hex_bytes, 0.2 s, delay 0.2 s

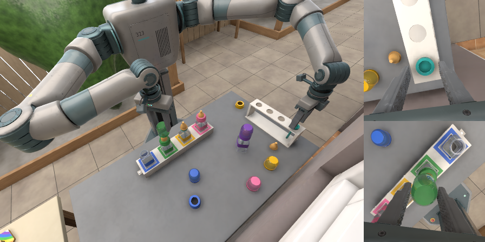R -138 528 418, 0 100 0, -94 0 33, 50. L 462 623 465, 0 100 -1, 85 0 53, 54. Base. Camera 760, -8 76 64, 99 10 0

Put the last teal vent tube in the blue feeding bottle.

7FE7FA800800800800A0780080080080080080093D800800800
